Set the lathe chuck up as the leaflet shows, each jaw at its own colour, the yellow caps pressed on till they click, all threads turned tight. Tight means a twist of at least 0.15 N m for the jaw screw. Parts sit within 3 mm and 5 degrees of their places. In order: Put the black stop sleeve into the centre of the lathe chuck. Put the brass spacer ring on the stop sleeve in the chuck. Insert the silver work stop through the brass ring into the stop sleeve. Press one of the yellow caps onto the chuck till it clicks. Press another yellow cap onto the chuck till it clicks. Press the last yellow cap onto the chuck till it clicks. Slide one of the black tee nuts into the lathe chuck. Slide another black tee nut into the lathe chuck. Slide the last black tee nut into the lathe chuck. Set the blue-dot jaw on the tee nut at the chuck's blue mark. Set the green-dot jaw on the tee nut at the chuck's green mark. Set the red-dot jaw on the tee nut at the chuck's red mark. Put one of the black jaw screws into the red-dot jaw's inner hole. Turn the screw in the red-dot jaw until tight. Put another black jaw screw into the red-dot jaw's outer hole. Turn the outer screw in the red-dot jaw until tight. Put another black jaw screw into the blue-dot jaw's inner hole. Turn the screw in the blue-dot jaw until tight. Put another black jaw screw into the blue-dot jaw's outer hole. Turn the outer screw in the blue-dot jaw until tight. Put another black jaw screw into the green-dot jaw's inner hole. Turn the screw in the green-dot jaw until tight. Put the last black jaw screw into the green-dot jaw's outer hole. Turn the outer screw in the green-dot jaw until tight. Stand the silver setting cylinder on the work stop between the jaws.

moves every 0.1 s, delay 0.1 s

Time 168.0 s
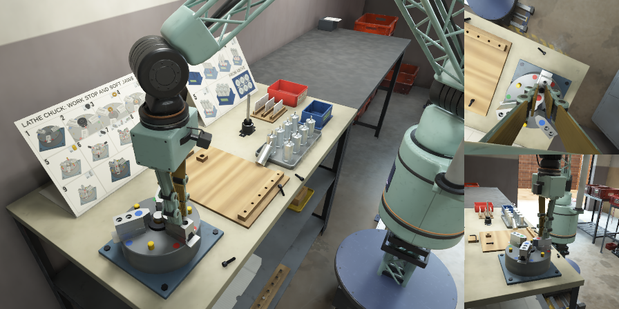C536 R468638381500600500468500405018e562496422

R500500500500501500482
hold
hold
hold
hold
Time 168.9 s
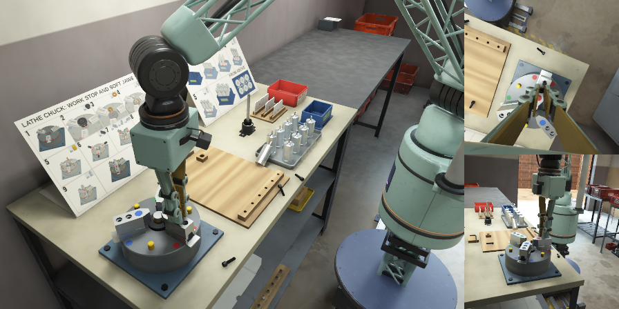C536 R468638381500600500462500407012e562496422

R500500500500541500500
R500500500500542500500
R500500500500542500500
R500500500500542500500
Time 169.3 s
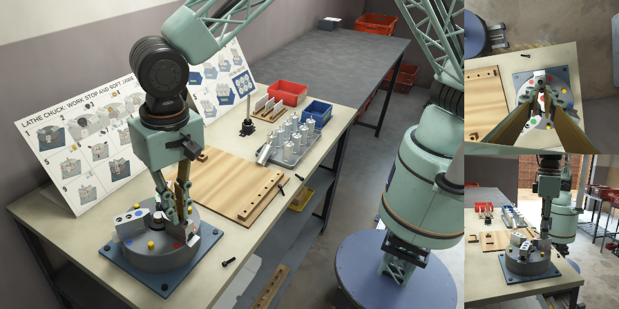C536 R468638381500600500413500450012e562495423

R500500500500541500500
R500500500500541500500
R500500500500542499500
R500500500500542499500
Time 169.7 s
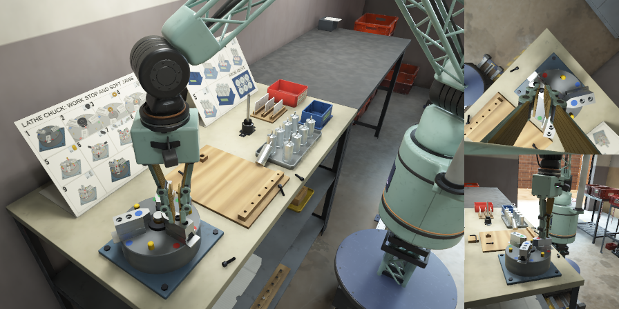C536 R468638381500600500400500509012e562496423

R500500501500542500500
R500500501500542500500
R500500500500541500500
R500500500500541500500
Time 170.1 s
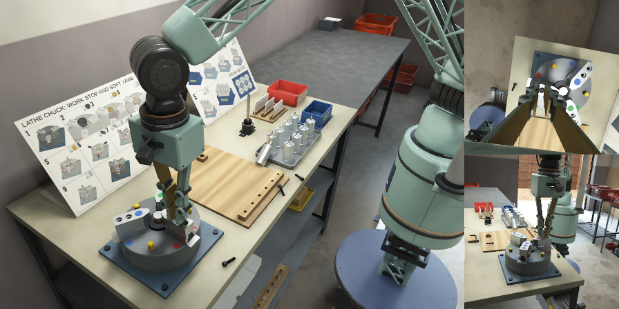C536 R468638381500600500424500565012e562496423

R500500500500542500500
R500500500500542500500
R500500500500542500500
R500500500500542500500
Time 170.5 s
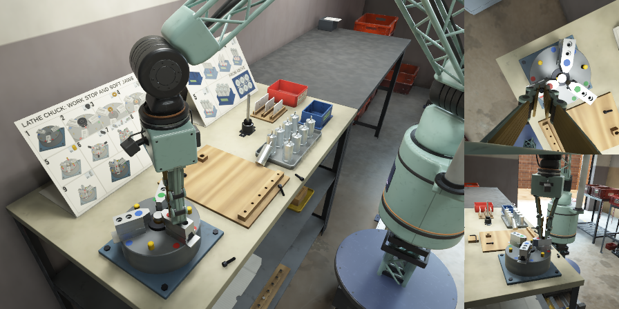C536 R468638381500600500468500595012e562495423

R500500500500541500500
R500500500500541500500
R500500500500542500500
R500500500500542500500
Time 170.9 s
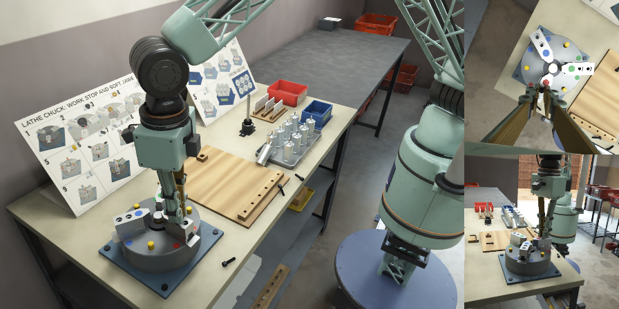C536 R468638381500600500535500594012e562496423

R500500500500542500500
R500500500500542500500
R500499500500542500500
R500499500500542500500
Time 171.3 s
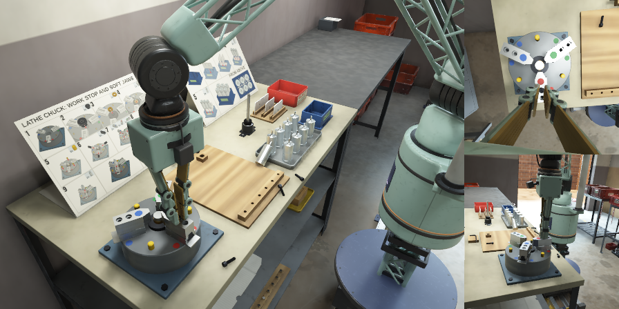C536 R468638381500600500583500556012e562496422

R500500500500541500500
R500500500500541500500
R500500500500541500500
R500499500500542500500
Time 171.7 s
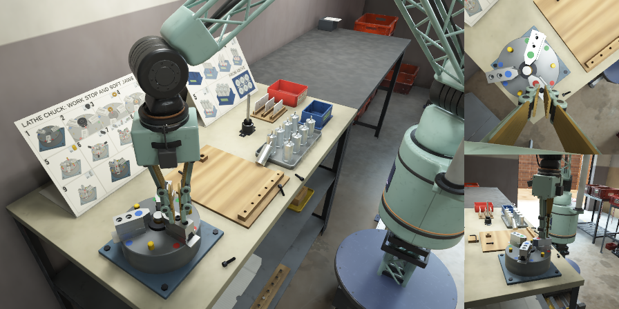C536 R468638381500600500600500499012e562496422

R500499500500540500500
R500499500500527500500
hold
hold
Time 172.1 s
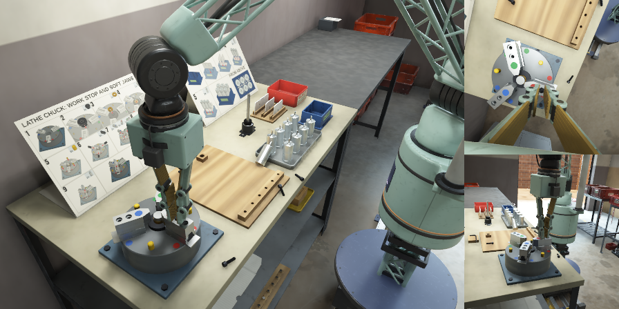C536 R468638381500600500592500461012e562496423

hold
R500499500500500500510
R500500500500500500506
hold
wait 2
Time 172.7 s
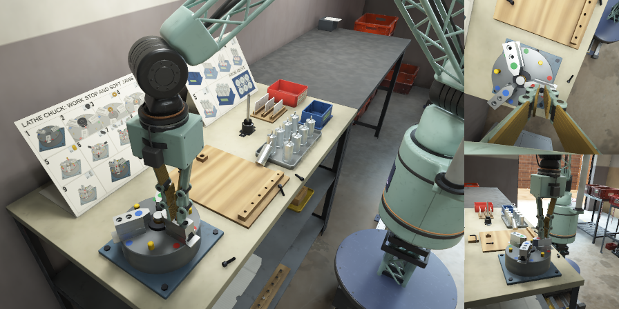C536 R468638381500600500592500461016e562496422

hold
hold
R500499500
R500499500500493500500
R500500500500477500500
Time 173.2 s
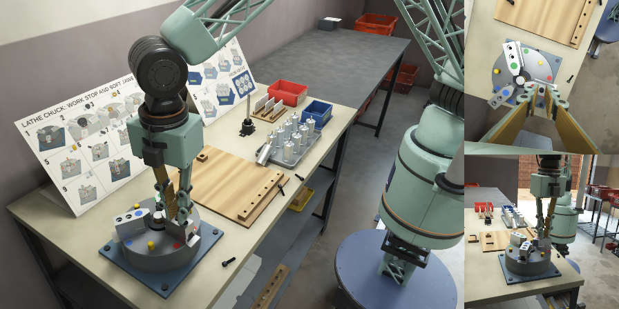C536 R468638381500600500593500464018e562496423

R500500500500463500500
R500500500500458500500
R500500500500458500500
R500500500500458500500
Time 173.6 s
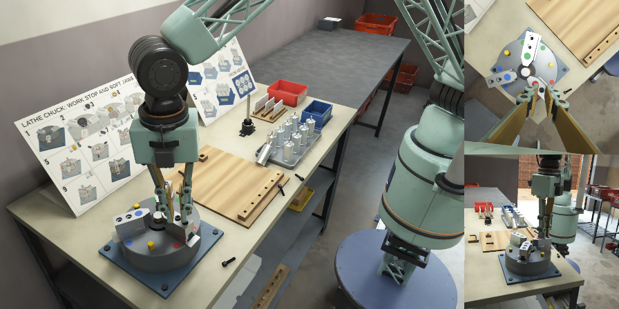C536 R468638381500600500598500520018e562496422

R500500500500458500500
R500500500500458500500
R500500500500458500500
R500500500500458500500
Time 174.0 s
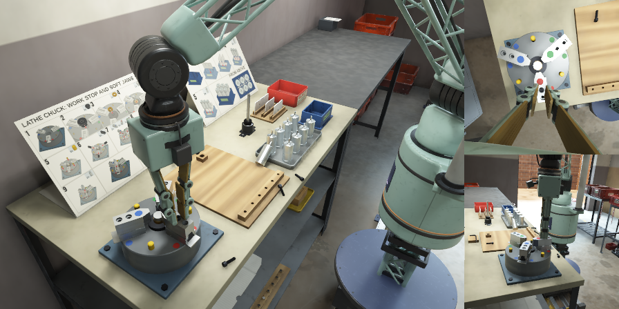C536 R468638381500600500574500568018e562496422

R500500500500459500500
R500500500500459500500
R500500500500458500500
R500499500500458500500
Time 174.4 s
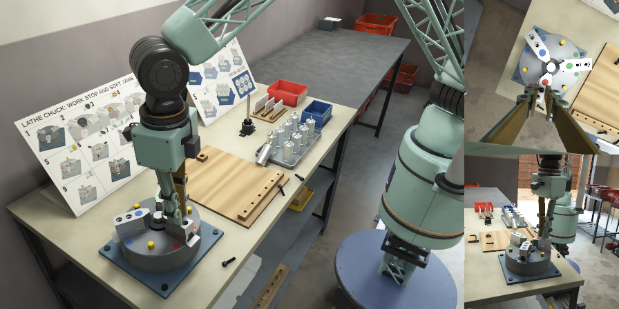C536 R468638381500600500514500599018e563495423

R500500500500458500500
R500500500500458500500
R500500500500459500500
R500500500500459500500
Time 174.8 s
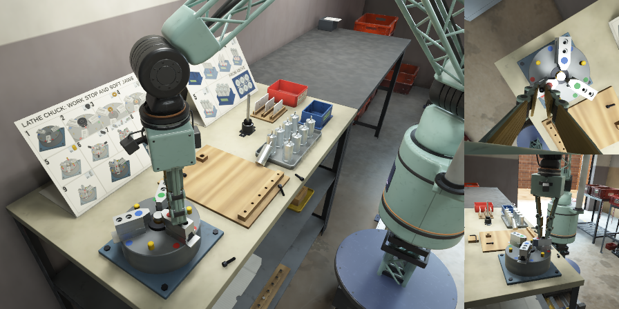C536 R468638381500600500455500589018e563495423

R500500500500458500500
R500500500500458500500
R500500500500459500500
R500500500500459500500
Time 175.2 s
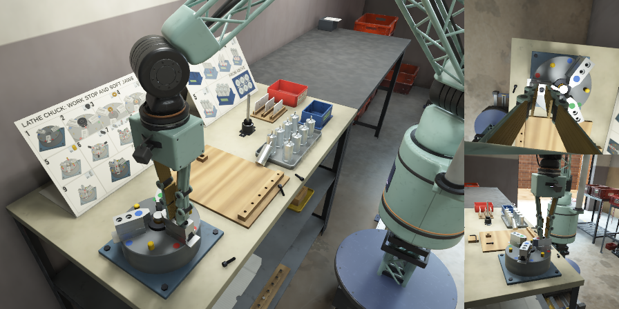C536 R468638381500600500412500547018e563495423

R500500500500458500500
R500500500500458500500
R500500500500458500500
R500500500500458500500
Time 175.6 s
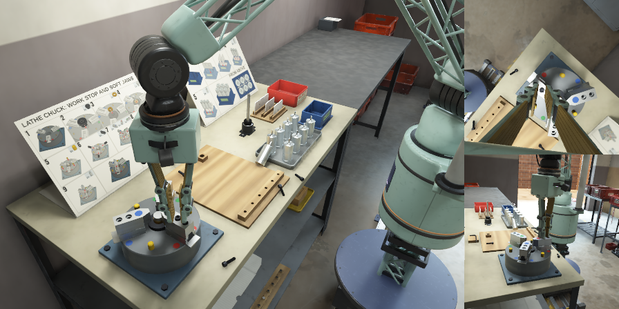C536 R468638381500600500401500487018e562495423

R500500500500459500500
R500500500500459500500
R500500500500458500500
R500500500500458500500
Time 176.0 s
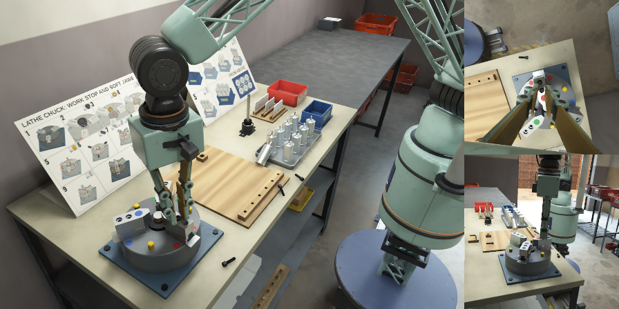C536 R468638381500600500426500432018e562496423

R500500500500458500500
R500500500500463500500
R500501500500479500500
hold
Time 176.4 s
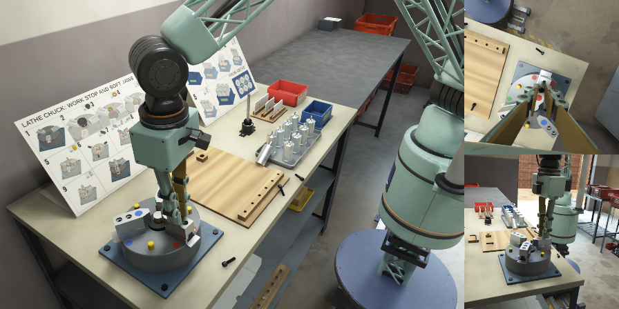C536 R468638381500600500467500406018e562496423

R500501500500500500500
hold
R500500500500500500482
hold
hold
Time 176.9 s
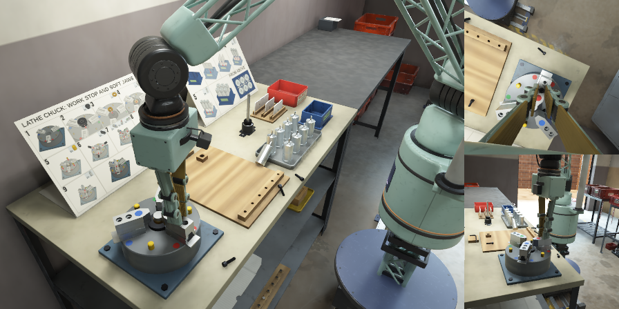C536 R468638381500600500468500405013e562496423

hold
hold
hold
R500500500500505500500
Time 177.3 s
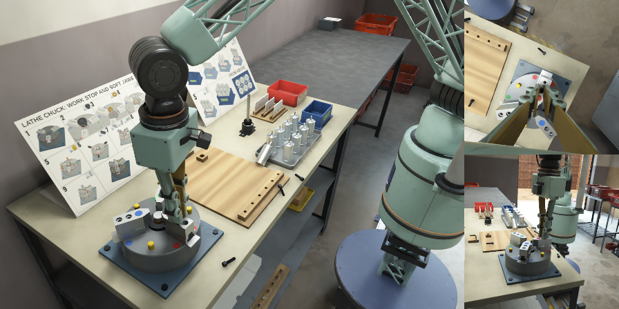C536 R468638381500600500468500405010e562496422

R500500500500521500500
R500500500500535500500
R500500500500541500500
R500500500500542500500
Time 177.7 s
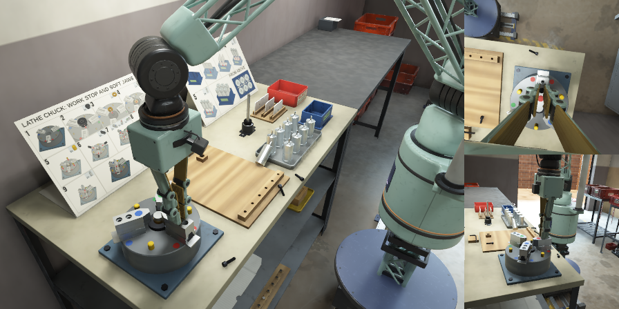C536 R468638381500600500431500427010e562496423

R500500500500542500500
R500500500500541500500
R500500500500541500500
R500500500500542500500
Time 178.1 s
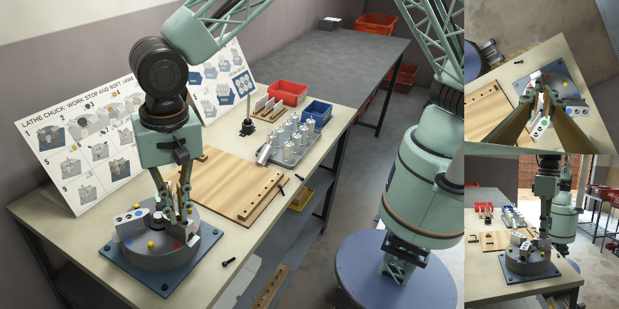C536 R468639381500600500402500480010e562496423

R500500500500542500500
R500500500501541500500
R500500500501541500500
R500500500500542500500
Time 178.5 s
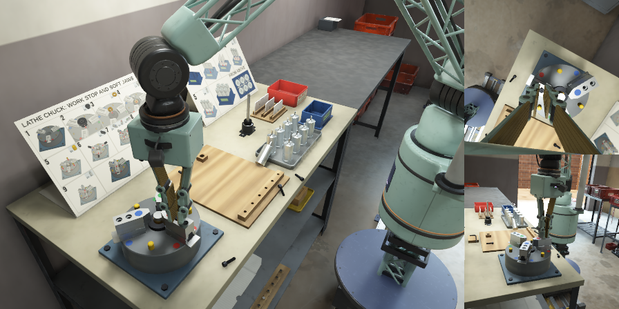C536 R468639381500600500408500540010e562496422

R500500500500542500500
R500500500500542500500
R500500500500542500500
R500499500500542500500
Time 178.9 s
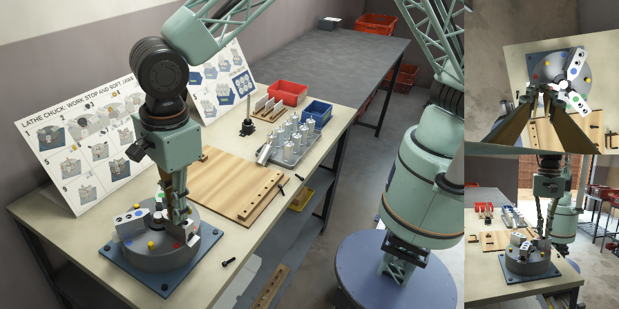C536 R468639381500600500448500586010e562496422

R500499500500541500500
R500500500500541500500
R500500500500542500500
R500500500500542500500
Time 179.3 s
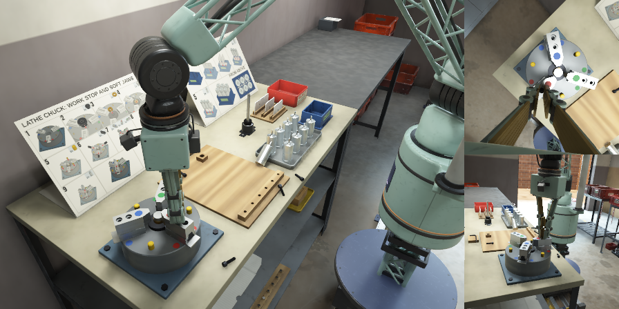C536 R468639381500600500507500600010e562496422

R500499500500542500500
R500499500500541500500
R500499500500542500500
R500500500500542500500
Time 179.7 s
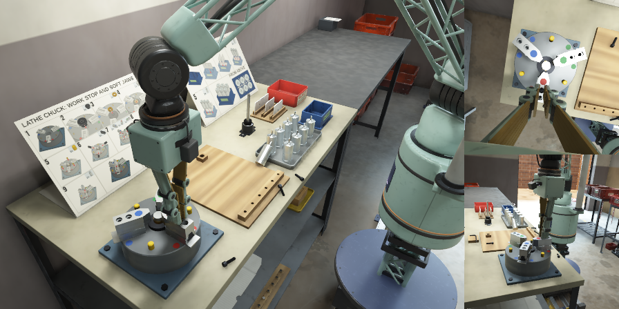C536 R468639381500600501563500578010e562496422

R500500500499541500500
R500499500499541500500
R500499500500542500500
R500499500500542500500
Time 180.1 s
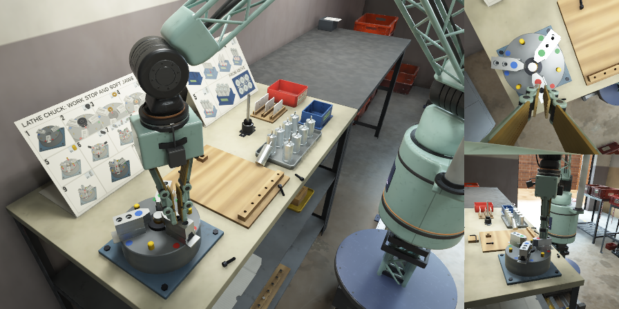C536 R468639381500600500596500527010e562496423

R500499500500541500500
R500499500500541500500
R500499500500539500500
R500499500500525500500
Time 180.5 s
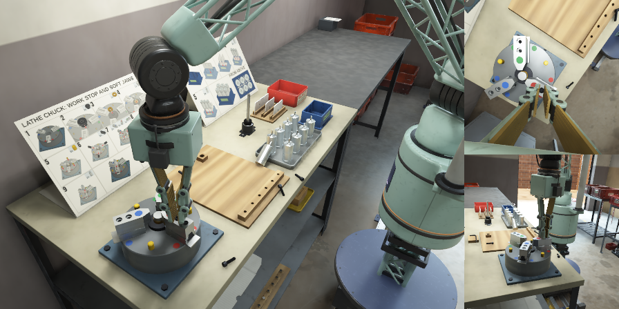C536 R468639381500600500595500469010e562496422

R500499500500510500500
hold
hold
R500499500500499500510
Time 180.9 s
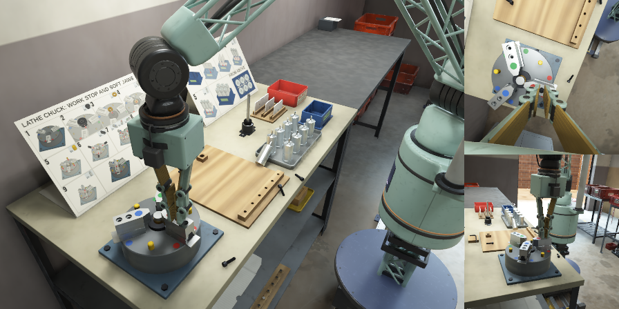C536 R468639381500600500592500460010e562496422

R500499500500499500507
R500499500500500500500
hold
hold
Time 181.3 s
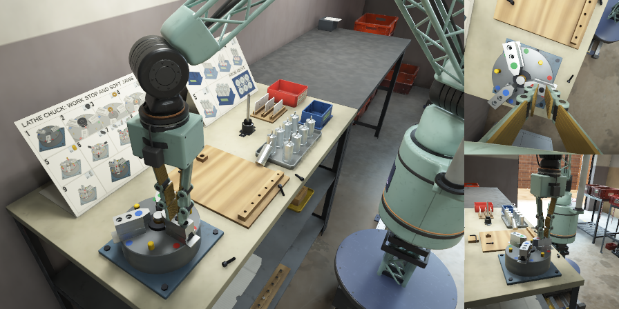C536 R468638381500600500592500461018e562496422

hold
R500500500500497500500
R500499500500483500500
R500499500500468500500
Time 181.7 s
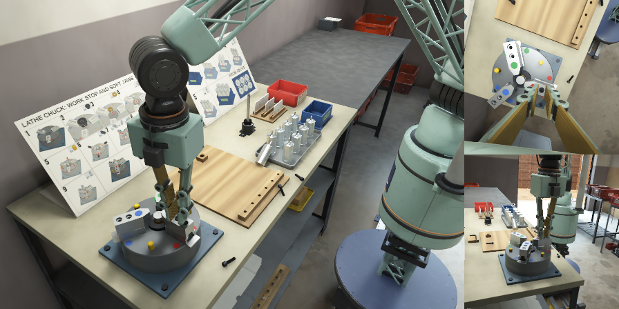C536 R468638381500600500595500470018e562496422

R500500500500459500500
R500500500500458500500
R500500500500458500500
R500500500500458500500
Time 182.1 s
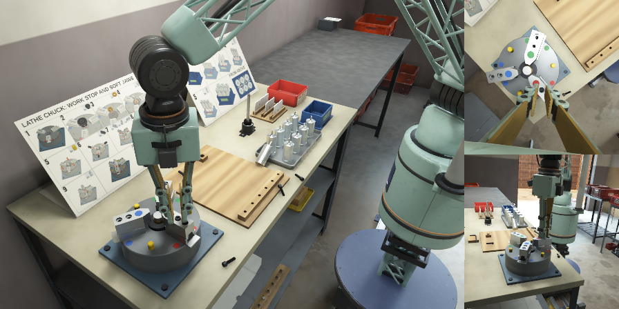C536 R468638381500600500596500529018e563495423

R500500500500458500500
R500500500500458500500
R500500500500458500500
R500500500500458500500
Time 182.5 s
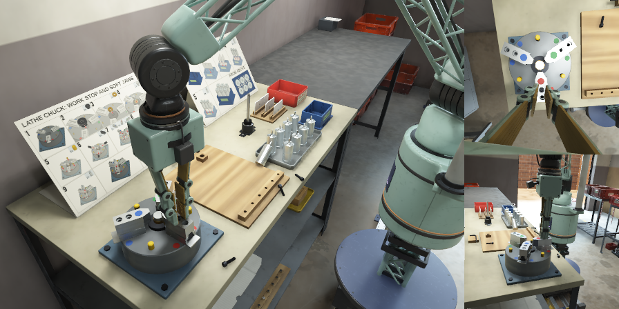C536 R468638381500600500561500579018e563495423

R500500500500459500500
R500500500500458500500
R500500500500458500500
R500500500500458500500
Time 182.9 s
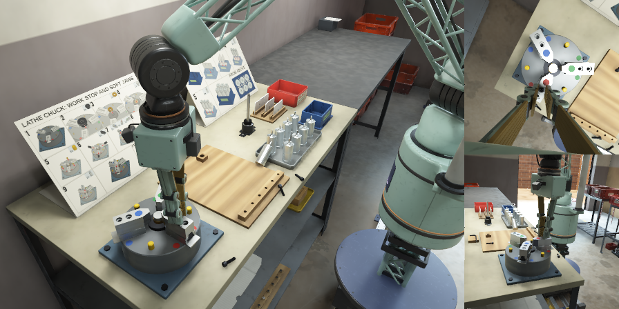C536 R468638381500600500504500600018e563495423

R500500500500458500500
R500500500500459500500
R500500500500459500500
R500500500500458500500
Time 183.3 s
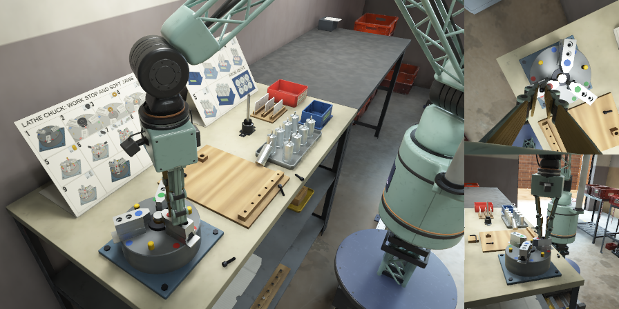C536 R468638381500600500453500588018e562495423

R500500500500458500500
R500500500500458500500
R500500500500458500500
R500500500500458500500
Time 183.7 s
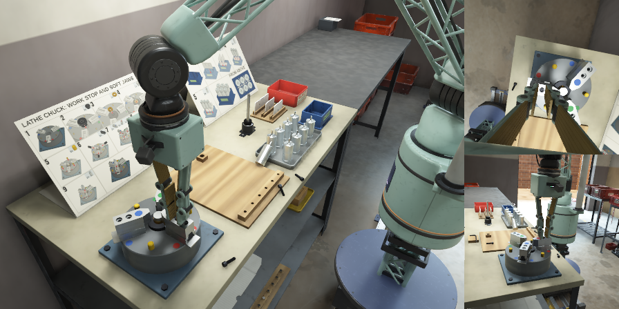C536 R468638381500600500411500545018e562496423

R500500500500459500500
R500500501500458500500
R500500500500458500500
R500500500500458500500
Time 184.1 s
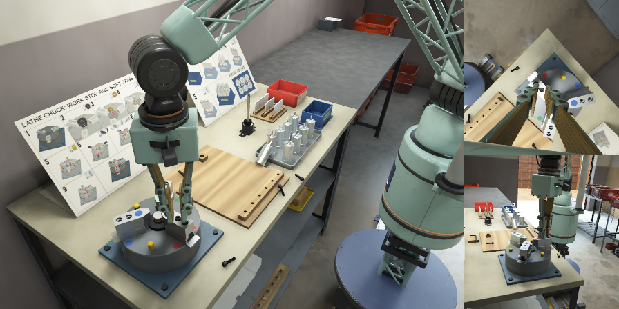C536 R468638381500600500403500477018e562496423

R500500500500459500500
R500500500500459500500
R500500500500458500500
R500500500500458500500
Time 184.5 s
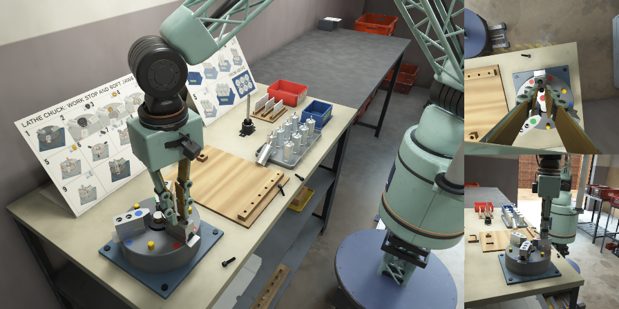C536 R468638381500600500433500426018e562496422

R500500500500459500500
R500501500500472500500
R500502500
hold
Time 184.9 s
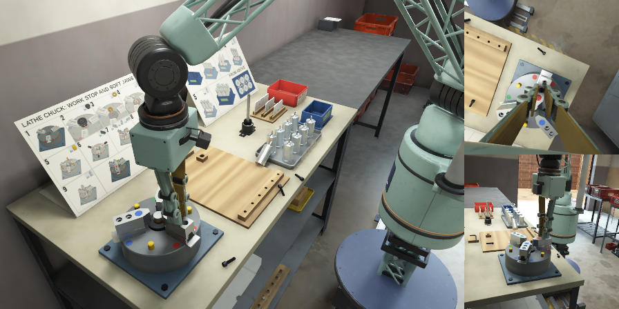C536 R468638381500600500468500405018e562496422

hold
hold
R500500500500500500482
hold
hold
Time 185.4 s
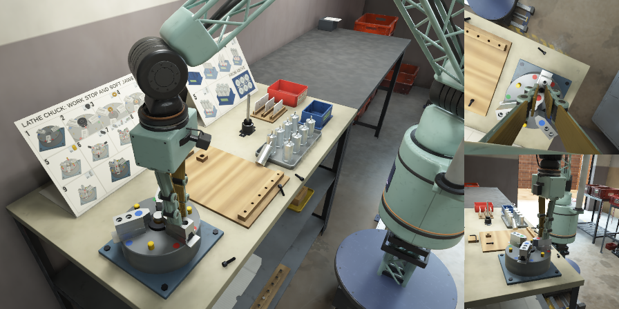C536 R468639381500600500468500405017e562496422

hold
R500500500500501500500
R500500500500514500500
R500500500500530500500
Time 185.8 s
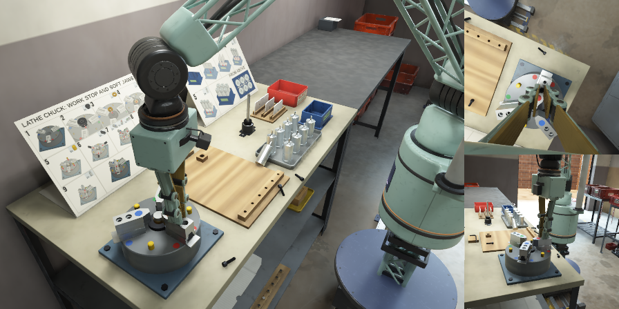C536 R468639381500600500466501406012e562496422

R500500500500540500500
R500500500500542501500
R500500500500542501500
R500500500500541500500
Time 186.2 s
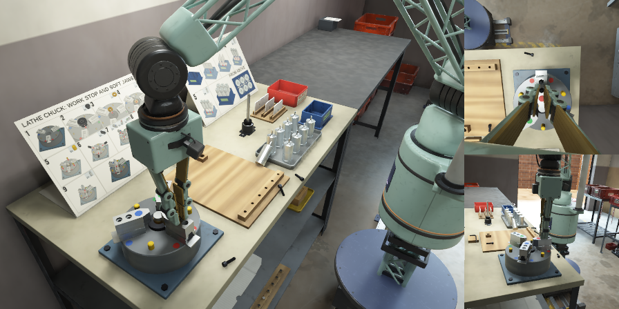C536 R468639381500600500420500440012e562496422

R500500500500541500500
R500500500500542500500
R500500500500542500500
R500500500500542500500
